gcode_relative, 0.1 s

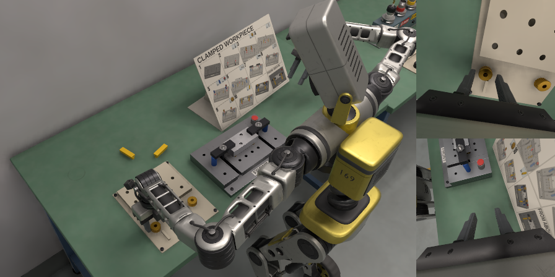R 351 -259 150, 4 50 -86, 100 -8 0, 41. L 305 488 37, 0 0 -100, -8 -100 0, 46. Base. Camera -303 875 1185, 48 -48 -74, -71 -71 1

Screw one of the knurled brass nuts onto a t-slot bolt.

T2 G91 G1 X-1.0 Y0.1 Z-6.0 A0.0 B0.0 C0.5 S39.7
